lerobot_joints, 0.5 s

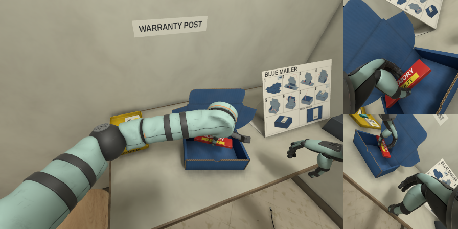R joints 18 91 -3 127 98 -68 43, 440 -319 143, 0 0 -100, 93 38 0, 48, tips 12 9 105, 18 70 105, 3 70 105. L joints 85 16 -61 85 73 -107 105, 544 -91 103, 0 1 -100, -99 14 0, 34, tips 11 -15 104, 18 -62 105, 4 -63 105. Torso joints 208. Base. Head 8 30. Camera 173 10 519, 76 12 -64, 13 -99 -2
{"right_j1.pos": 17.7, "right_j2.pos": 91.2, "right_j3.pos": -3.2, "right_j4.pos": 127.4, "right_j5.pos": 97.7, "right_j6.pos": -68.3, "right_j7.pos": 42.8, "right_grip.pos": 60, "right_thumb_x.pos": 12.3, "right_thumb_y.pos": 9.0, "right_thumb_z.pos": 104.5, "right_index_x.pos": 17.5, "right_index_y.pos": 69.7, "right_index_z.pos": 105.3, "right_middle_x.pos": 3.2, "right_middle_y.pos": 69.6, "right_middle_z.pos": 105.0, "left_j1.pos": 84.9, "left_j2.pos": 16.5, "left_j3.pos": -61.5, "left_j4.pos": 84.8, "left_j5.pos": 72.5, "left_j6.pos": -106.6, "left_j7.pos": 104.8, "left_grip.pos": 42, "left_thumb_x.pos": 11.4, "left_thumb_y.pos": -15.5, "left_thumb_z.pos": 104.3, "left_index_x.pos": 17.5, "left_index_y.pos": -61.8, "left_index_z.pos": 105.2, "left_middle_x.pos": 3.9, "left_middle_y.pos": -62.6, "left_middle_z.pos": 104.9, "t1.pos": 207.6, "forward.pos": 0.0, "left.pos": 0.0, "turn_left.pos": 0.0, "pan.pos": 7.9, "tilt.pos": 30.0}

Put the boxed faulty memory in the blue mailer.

{"right_j1.pos": 17.7, "right_j2.pos": 91.2, "right_j3.pos": -3.1, "right_j4.pos": 127.4, "right_j5.pos": 97.7, "right_j6.pos": -68.3, "right_j7.pos": 42.8, "right_grip.pos": 59, "right_thumb_x.pos": 12.5, "right_thumb_y.pos": 8.8, "right_thumb_z.pos": 104.5, "right_index_x.pos": 17.5, "right_index_y.pos": 69.3, "right_index_z.pos": 105.2, "right_middle_x.pos": 3.2, "right_middle_y.pos": 69.7, "right_middle_z.pos": 105.0, "left_j1.pos": 78.4, "left_j2.pos": 14.3, "left_j3.pos": -66.0, "left_j4.pos": 81.1, "left_j5.pos": 61.9, "left_j6.pos": -97.4, "left_j7.pos": 102.1, "left_grip.pos": 24, "left_thumb_x.pos": 12.6, "left_thumb_y.pos": -35.3, "left_thumb_z.pos": 99.4, "left_index_x.pos": 17.7, "left_index_y.pos": -49.7, "left_index_z.pos": 103.2, "left_middle_x.pos": 4.2, "left_middle_y.pos": -55.3, "left_middle_z.pos": 102.6, "t1.pos": 207.6, "forward.pos": 0.1, "left.pos": 0.0, "turn_left.pos": 0.0, "pan.pos": 7.7, "tilt.pos": 30.0}
